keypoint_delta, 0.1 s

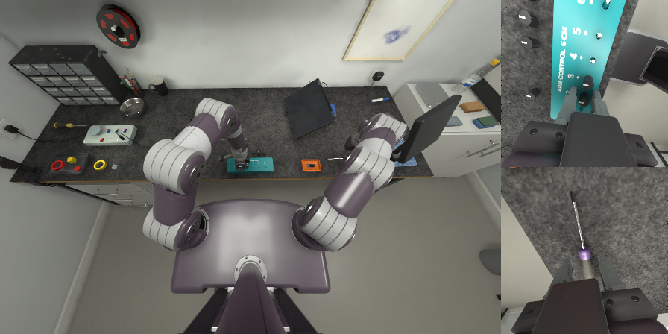R 538 798 461, 14 99 0, -1 0 100, 50. L -52 811 392, 0 100 0, 3 0 -100, 30. Base. Head 0 64. Camera 856, 0 90 44, 100 0 0

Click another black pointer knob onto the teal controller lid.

R500500500 L500491500 B500500500
